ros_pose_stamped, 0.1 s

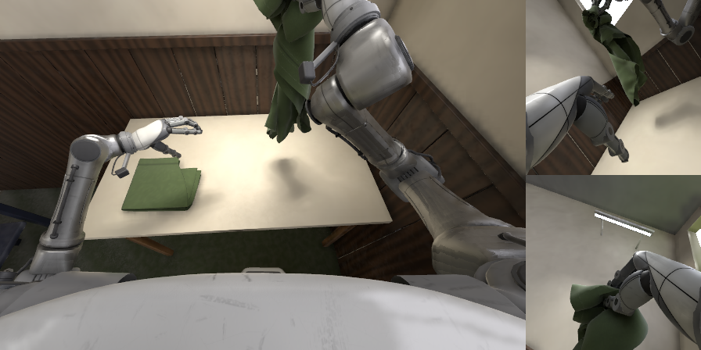R 587 -47 681, 89 41 -20, 19 9 98, 6, tips 15 31 135, 26 53 135, 7 55 137, -12 51 131. L 547 256 293, 34 -54 -77, -41 65 -64, 104, tips 9 10 133, 25 -112 135, 6 -113 135, -11 -113 131. Base. Camera 125 2 762, 54 0 -84, 1 -100 0
right_pose: {position: {x: 0.5869, y: -0.0470, z: 0.6809}, orientation: {x: 0.418, y: 0.654, z: 0.531, w: 0.340}}
right_gripper: {position: 0.0062}
right_thumb: {thumb_x: 0.0153, thumb_y: 0.0313, thumb_z: 0.1348}
right_index: {index_x: 0.0261, index_y: 0.0530, index_z: 0.1354}
right_middle: {middle_x: 0.0069, middle_y: 0.0545, middle_z: 0.1368}
right_ring: {ring_x: -0.0119, ring_y: 0.0513, ring_z: 0.1311}
left_pose: {position: {x: 0.5470, y: 0.2556, z: 0.2931}, orientation: {x: -0.262, y: 0.903, z: -0.328, w: 0.093}}
left_gripper: {position: 0.1037}
left_thumb: {thumb_x: 0.0088, thumb_y: 0.0100, thumb_z: 0.1331}
left_index: {index_x: 0.0249, index_y: -0.1124, index_z: 0.1349}
left_middle: {middle_x: 0.0065, middle_y: -0.1126, middle_z: 0.1353}
left_ring: {ring_x: -0.0114, ring_y: -0.1133, ring_z: 0.1313}
base: {forward: 0.0000, left: 0.0000, turn_left: 0.000}

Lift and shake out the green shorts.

right_pose: {position: {x: 0.5865, y: -0.0470, z: 0.6815}, orientation: {x: 0.417, y: 0.654, z: 0.532, w: 0.341}}
right_gripper: {position: 0.0000}
right_thumb: {thumb_x: 0.0213, thumb_y: 0.0743, thumb_z: 0.1157}
right_index: {index_x: 0.0188, index_y: 0.0313, index_z: 0.1247}
right_middle: {middle_x: 0.0056, middle_y: 0.0404, middle_z: 0.1289}
right_ring: {ring_x: -0.0116, ring_y: 0.0473, ring_z: 0.1285}
base: {forward: 0.0000, left: -0.0001, turn_left: 0.000}
